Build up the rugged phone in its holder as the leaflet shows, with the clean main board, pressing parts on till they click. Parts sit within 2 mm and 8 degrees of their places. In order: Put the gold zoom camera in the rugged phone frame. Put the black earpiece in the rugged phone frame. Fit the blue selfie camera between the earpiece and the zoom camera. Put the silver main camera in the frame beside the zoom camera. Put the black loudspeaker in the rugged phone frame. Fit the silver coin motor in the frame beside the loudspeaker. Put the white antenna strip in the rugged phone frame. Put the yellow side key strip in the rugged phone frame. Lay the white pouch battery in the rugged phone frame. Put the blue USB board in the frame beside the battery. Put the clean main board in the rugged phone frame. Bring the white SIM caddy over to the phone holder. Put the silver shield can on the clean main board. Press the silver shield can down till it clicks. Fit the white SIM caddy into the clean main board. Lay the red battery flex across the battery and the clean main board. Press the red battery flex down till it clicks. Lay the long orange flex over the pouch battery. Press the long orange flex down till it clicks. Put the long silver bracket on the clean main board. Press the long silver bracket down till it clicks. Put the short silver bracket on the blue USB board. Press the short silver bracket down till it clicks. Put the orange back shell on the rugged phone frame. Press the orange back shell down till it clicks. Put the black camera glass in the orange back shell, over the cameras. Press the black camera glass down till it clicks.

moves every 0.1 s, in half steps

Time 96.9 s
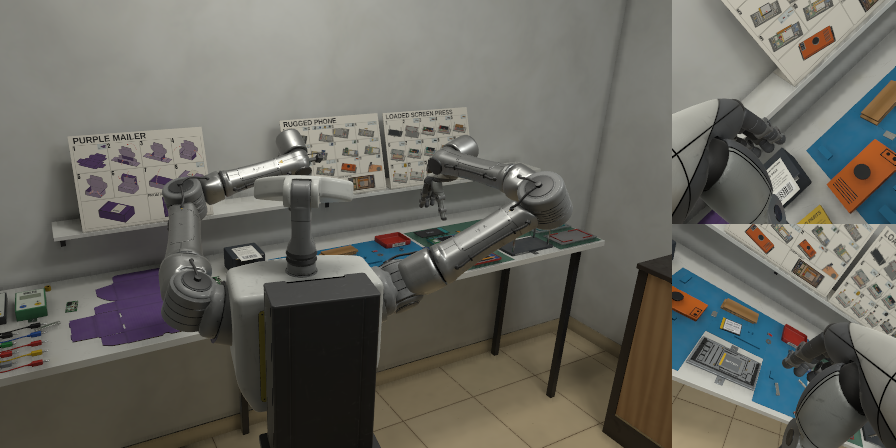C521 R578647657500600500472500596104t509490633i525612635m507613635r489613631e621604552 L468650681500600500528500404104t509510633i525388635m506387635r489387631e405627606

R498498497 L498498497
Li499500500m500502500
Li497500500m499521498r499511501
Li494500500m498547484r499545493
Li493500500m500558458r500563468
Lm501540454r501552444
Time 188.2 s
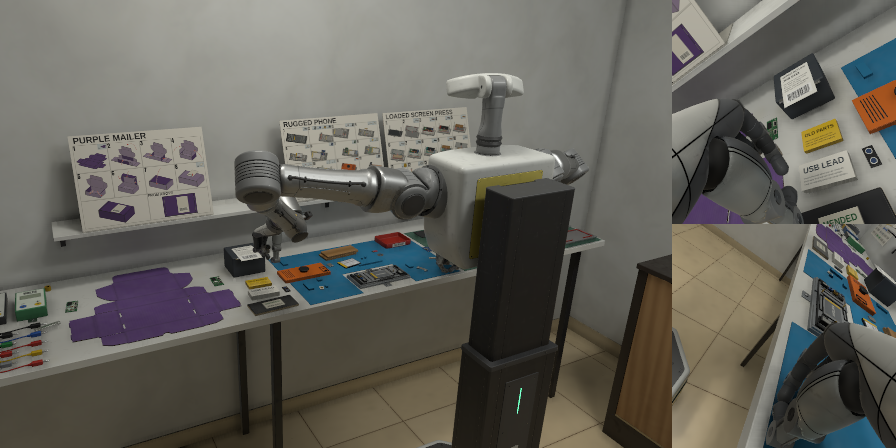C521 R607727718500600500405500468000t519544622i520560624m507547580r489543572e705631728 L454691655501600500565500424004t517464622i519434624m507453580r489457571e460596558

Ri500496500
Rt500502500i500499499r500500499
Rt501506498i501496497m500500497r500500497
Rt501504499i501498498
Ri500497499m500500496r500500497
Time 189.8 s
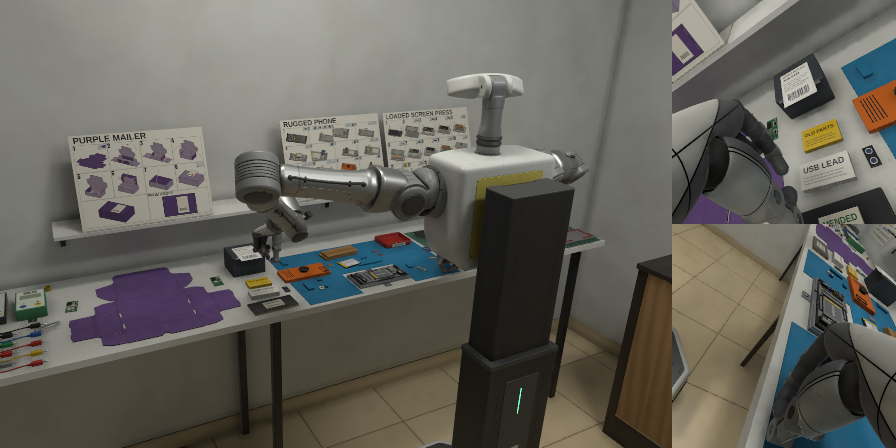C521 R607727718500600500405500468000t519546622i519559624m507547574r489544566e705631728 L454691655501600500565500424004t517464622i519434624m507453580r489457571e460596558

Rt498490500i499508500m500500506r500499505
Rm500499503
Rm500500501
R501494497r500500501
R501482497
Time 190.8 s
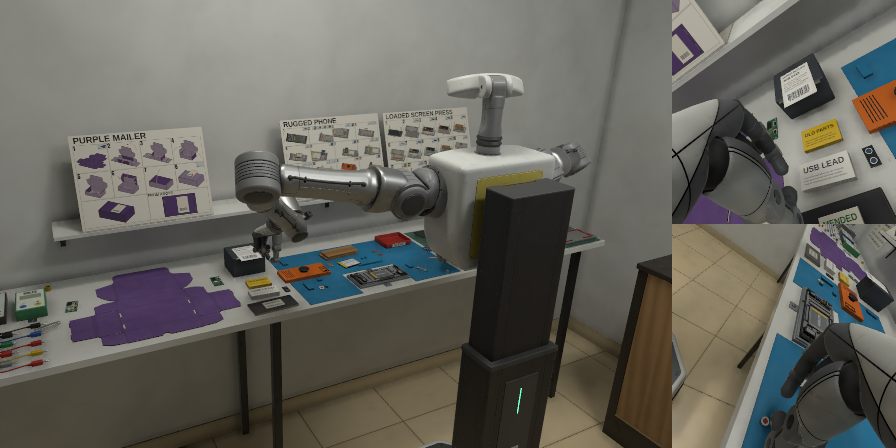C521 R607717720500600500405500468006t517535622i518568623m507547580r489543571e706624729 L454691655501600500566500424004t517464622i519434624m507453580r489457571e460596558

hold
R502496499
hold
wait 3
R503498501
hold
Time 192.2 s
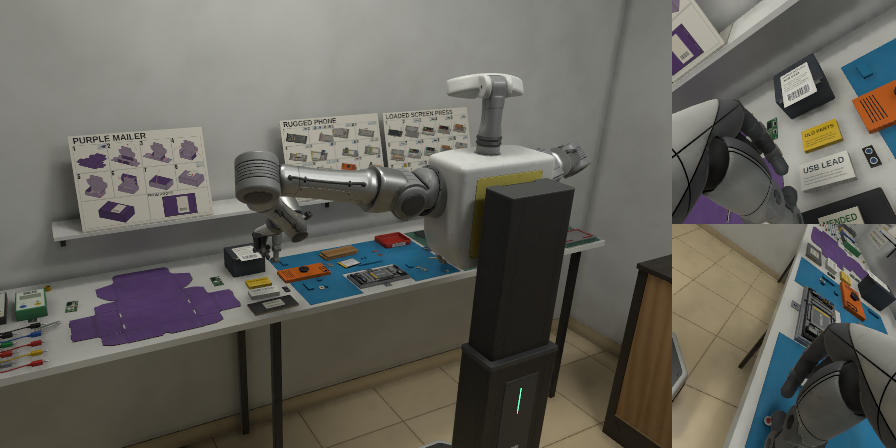C521 R607720719500600500405500468006t517535622i518568623m507547580r489543571e706626729 L454691655501600500565499424004t517464622i519434624m507453580r489457571e460596558

R503534493
R502530496
R502520499e492508503
R502514499
hold
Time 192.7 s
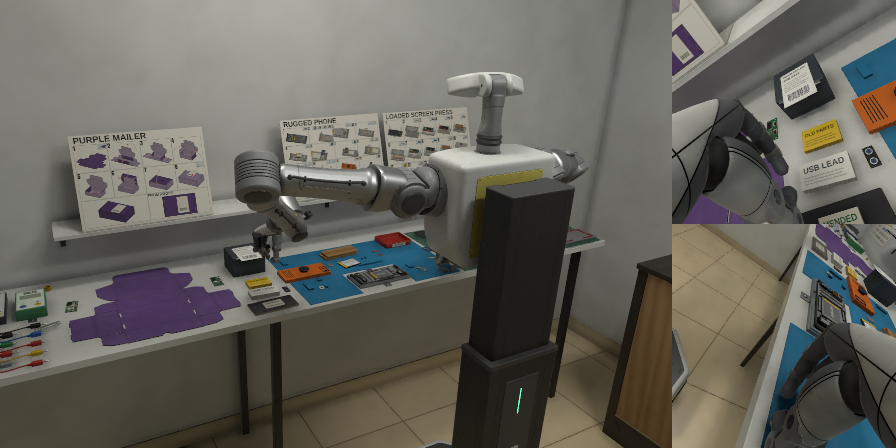C521 R607727718500600500405500468006t517535622i518568623m507547580r489543571e705630729 L454690655501600500565500424004t517464622i519434624m507453580r489457571e460596558

hold
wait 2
Rt500501500
Rt500504500i500497500
hold
Rt501504500
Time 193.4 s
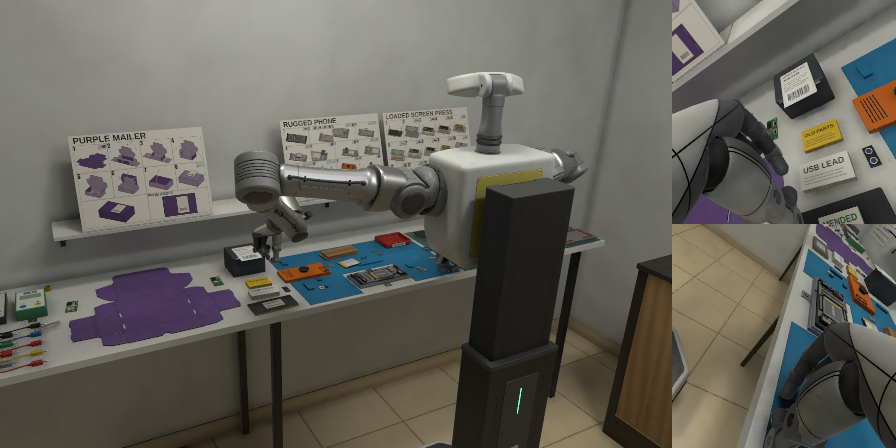C521 R607727718500600500405500468002t518538622i518566624m507547580r489543571e705631729 L454691655501600500565499424004t517464622i519434624m507453580r489457571e460596558

Rt501504500i501497500
Rt501504500
Rt501504500i501497500
Rt501504500i500497500
Ri500497500
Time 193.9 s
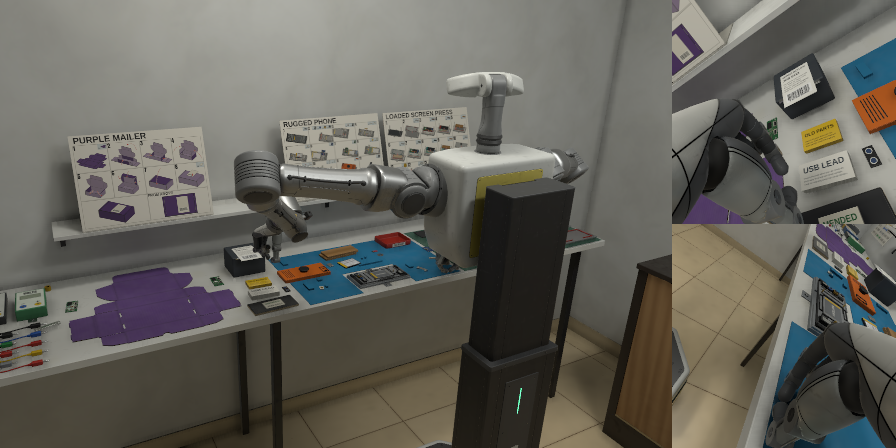C521 R607727718500600500405500468000t519544622i519562624m507547580r489543571e705631729 L454691655501600500565500424004t517464622i519434624m507453580r489457571e460596558

Rt500502500i500497500
Ri500497500
Ri500497500
Rt500501500i500500499
Rt501504499i501498498m500500498r500500498
Rt501506498i501497497m500500496r500500497
Rr500500497
Rt501502499i500498499m500500497r500500497
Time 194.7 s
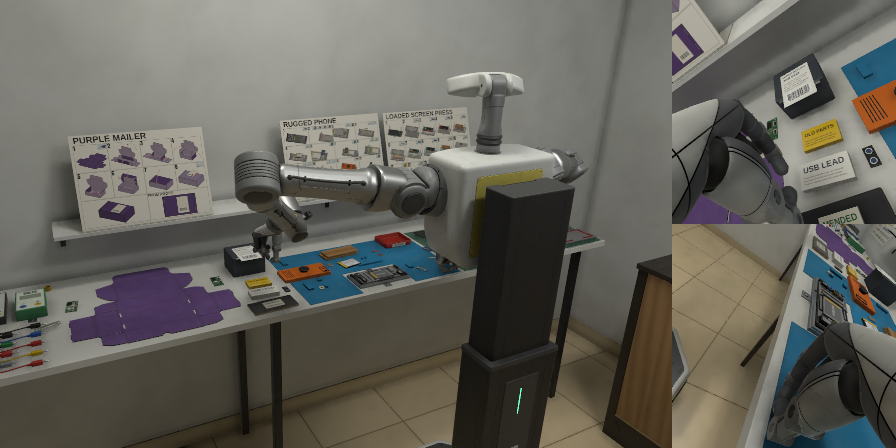C521 R607727718500600500405500468000t519547622i520560623m507547577r489543569e705631729 L454691655501600500565500424004t517464622i519434624m507453580r489457571e460596558

Rm500500497r500500497
Ri500498500r500501497
hold
Ri500498499
hold
Rt500501500
Rt500498500i500501500m500500501r500500502
Rt499493500i500505500m500499503r500499504
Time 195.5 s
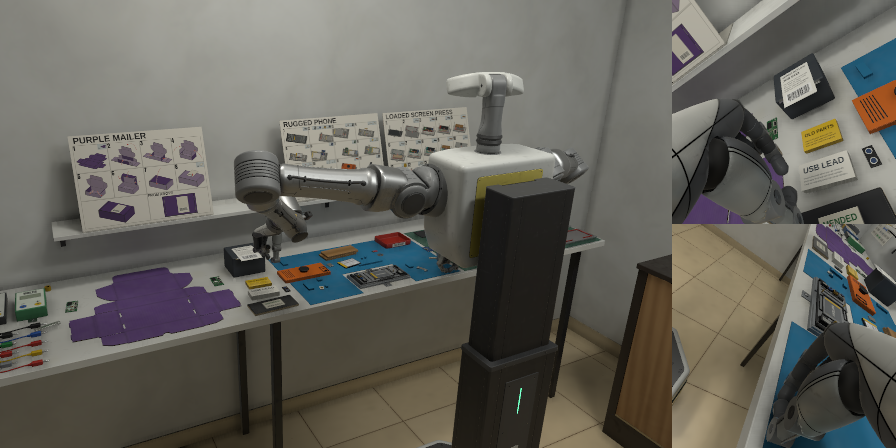C521 R607727718500600500405500468000t519546622i519561623m507547574r489544566e705631729 L454691655501600500565500424004t517464622i519434624m507453580r489457571e460596558

Rt498490500i499507500m500500506r500499506
Rt499491500
hold
Ri500501500
R502488499
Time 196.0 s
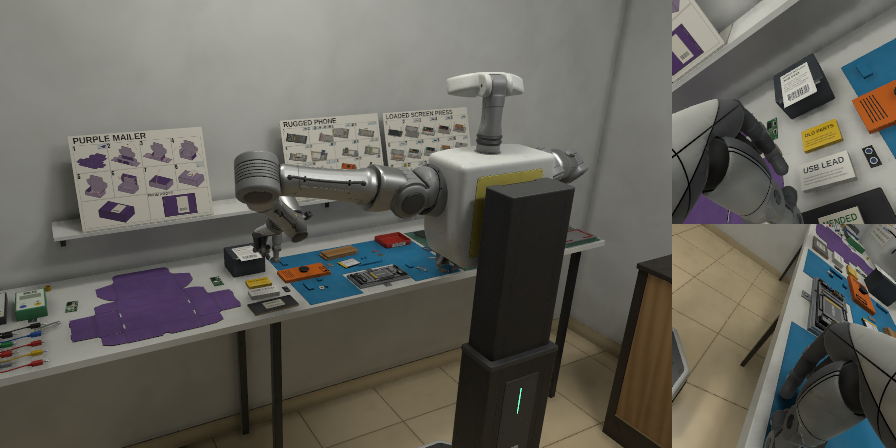C521 R607727718500600500405500468005t517536622i518567623m507547580r489543571e705631729 L454691655501600500565500424004t517464622i519434624m507453580r489457571e460596558

R502476499
R499462503
R497454507
R497456509
R497466509
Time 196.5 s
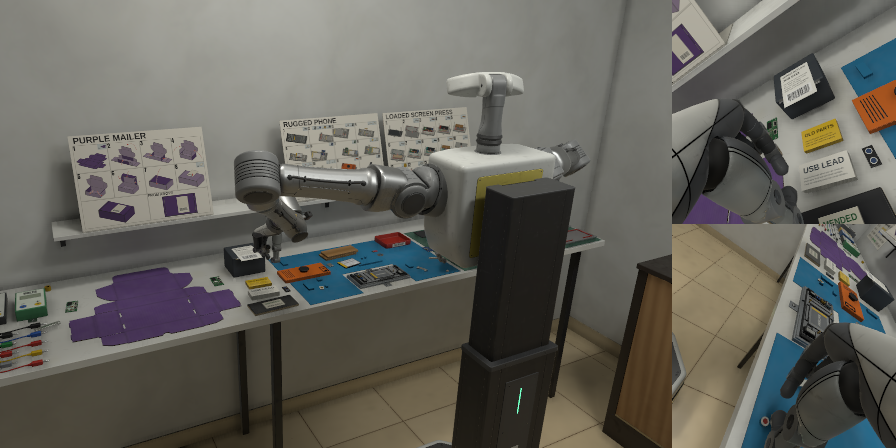C521 R607717720500600500405500468005t517536622i519567623m507547580r489543571e706624730 L454691655501600500566500424004t517464622i519434624m507453580r489457571e460596558

R499480506
hold
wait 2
R502498499
R504498499
hold
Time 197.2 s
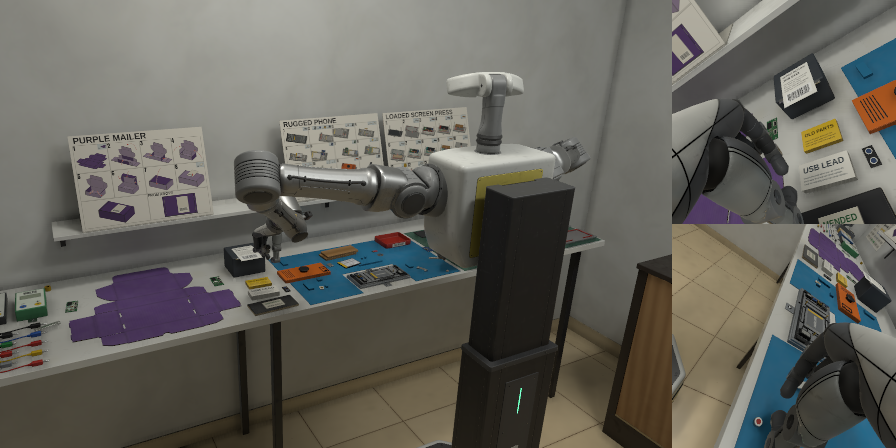C521 R607716720500600500405500468005t517536622i519567623m507547580r489543571e706621730 L454691655501600500565500424004t517464622i519434624m507453580r489457571e460596558

R502498499
hold
hold
R503510493
R506522487
R507534486
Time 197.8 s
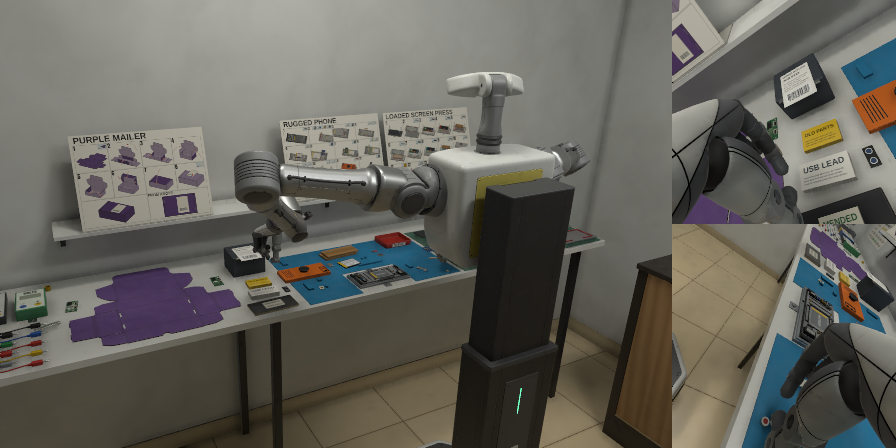C521 R607719719500600500405500468005t517536622i519567623m507547580r489543571e706623730 L454691655501600500565499424004t517464622i519434624m507453580r489457571e460596558

R507536488
R504534492
R502530496
R502522499
R502514499
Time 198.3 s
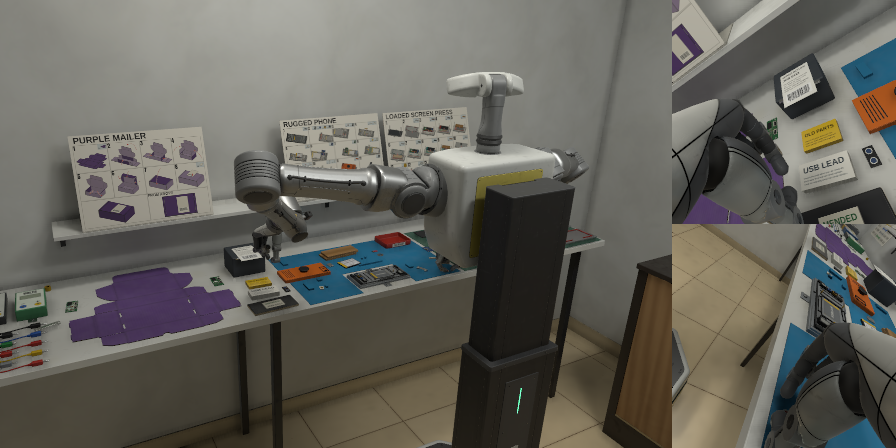C521 R608727718500600500405500468005t517536622i519567623m507547580r489543571e705630729 L454691655501600500565499424004t517464622i519434624m507453580r489457571e460596558

hold
hold
hold
R502500499t500503500i500499500
Rt501504500i500498500
hold
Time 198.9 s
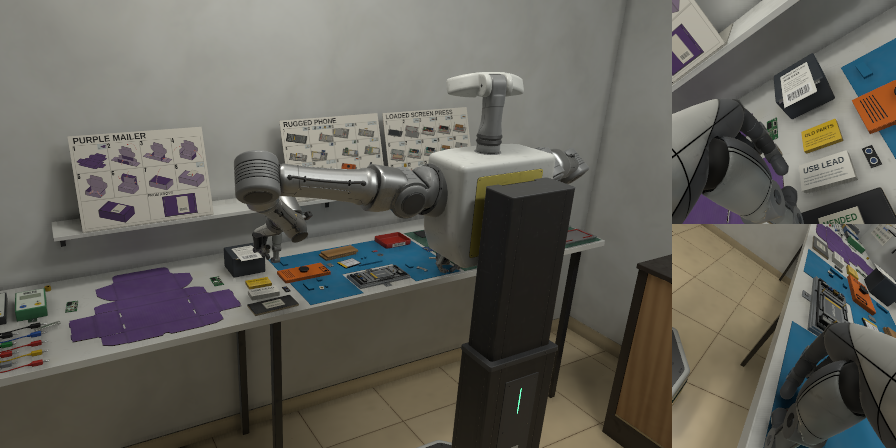C521 R608727718500600500405500468002t518538622i519566623m507547580r489543571e705631729 L454691655501600500565500424004t517464622i519434624m507453580r489457571e460596558

Rt501504500i500498500
Rt500504500i500498500
Rt500504500i500498500
Rt500504500i500497500
Rt500504500
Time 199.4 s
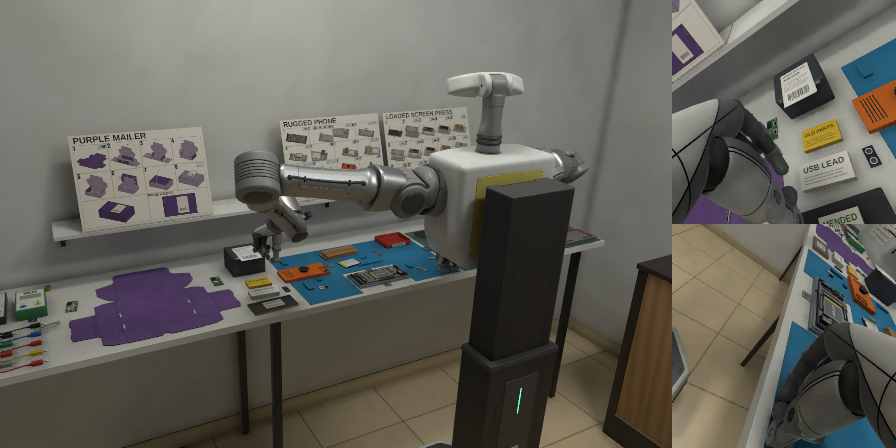C521 R608727718500600500405500468000t519544622i519563624m507547580r489543571e705631729 L454691655501600500565500424004t517464622i519434624m507453580r489457571e460596558

Ri500497500
hold
Ri500497500
hold
Ri501497500
Ri501497500
Rt500501500i500500499
Rt501505499i500497498m500500498r500500498
Rt501506498i500496497m500500496r500500497
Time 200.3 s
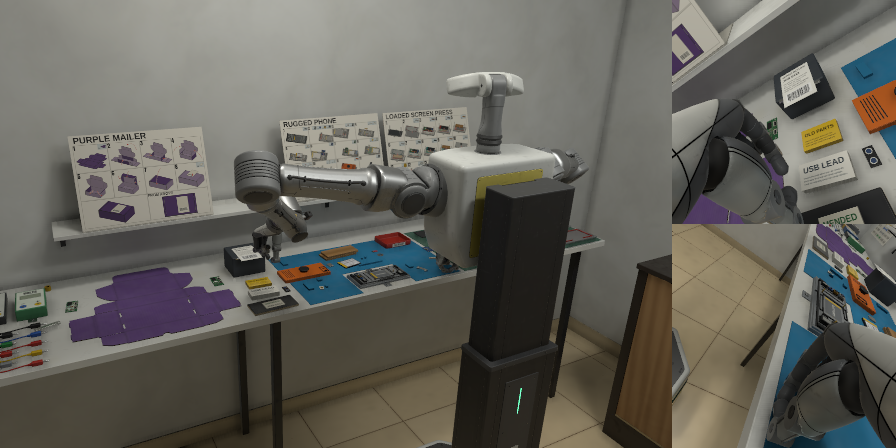C521 R608727718500600500405500468000t519546622i519560624m507547579r489543571e705631729 L454691655501600500565500424004t517464622i519434624m507453580r489457571e460596558

Rt500503499i500498499r500500497
Rm500500497r500500497
Rm500500497r500500497
Rr500501498
hold
Rt500500499i500499499m499500500
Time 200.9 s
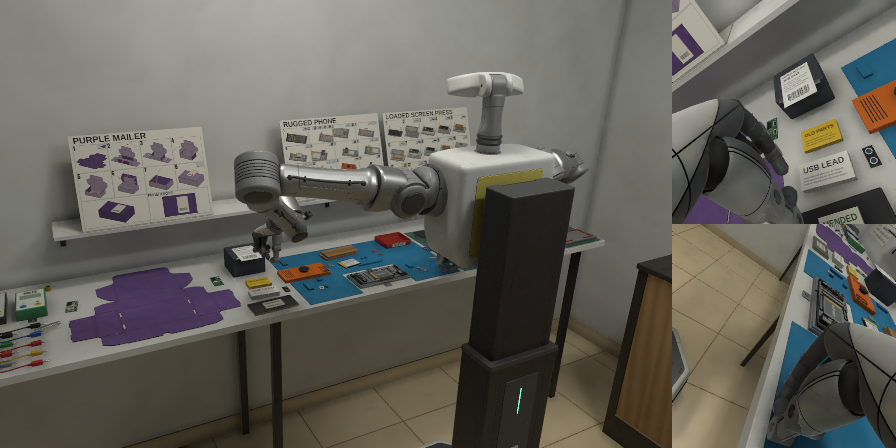C521 R608727718500600500405500468000t519547622i519560624m507547573r489544566e705631729 L454691655501600500565500424004t517464622i519434624m507453580r489457571e460596558

Rt499495500i500503500m499500502r500500502
Rt498490500i499506500m500500506r500499505
Rt498490500i499507500m500500506r500499505
Rm500499504
Rm500500502
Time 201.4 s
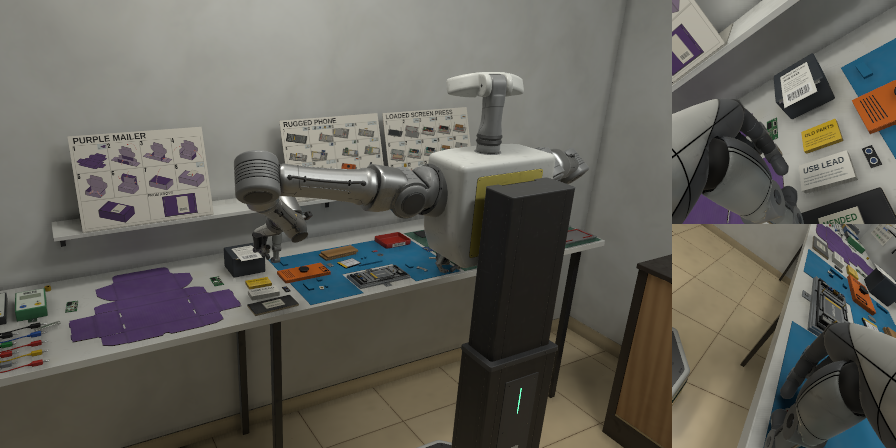C521 R608727718500600500405500468004t517537622i518567623m507547580r489543571e705631729 L454691655501600500565500424004t517464622i519434624m507453580r489457571e460596558

R502494499
R502482499
R500468500
R501456504
R498454508
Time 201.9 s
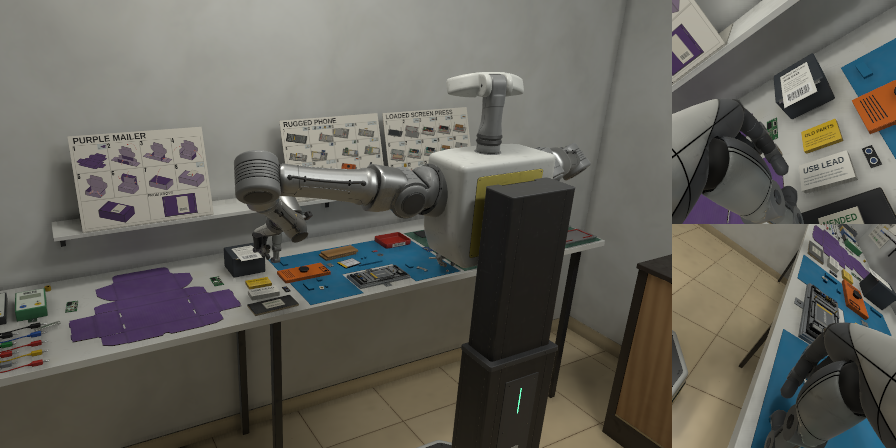C521 R607721718500600500405500468005t517536622i518568623m507547581r489543571e706627729 L454691655501600500565500424004t517464622i519434624m507453580r489457571e460596558

R497460509
R498474508
R501488504
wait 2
R501498497
hold
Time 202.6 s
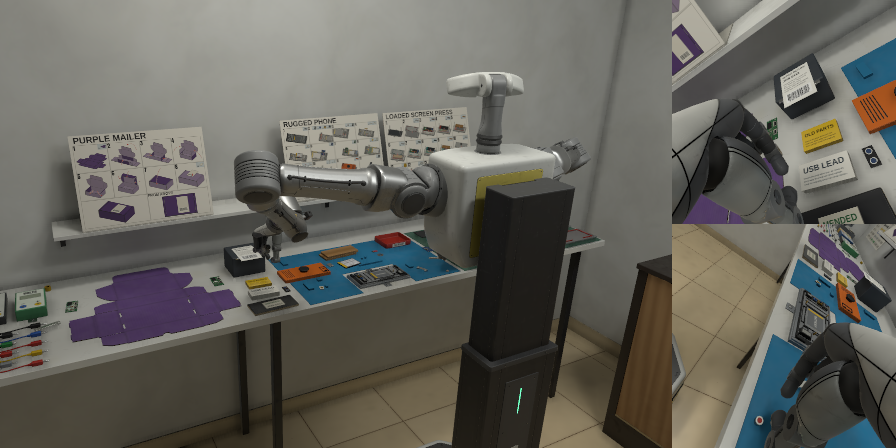C521 R607716720500600500405500468005t517536622i518568623m507547581r489543571e706622730 L454691655501600500565500424004t517464622i519434624m507453580r489457571e460596558

hold
R502498499
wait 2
R503510493
R505522489
R506534487
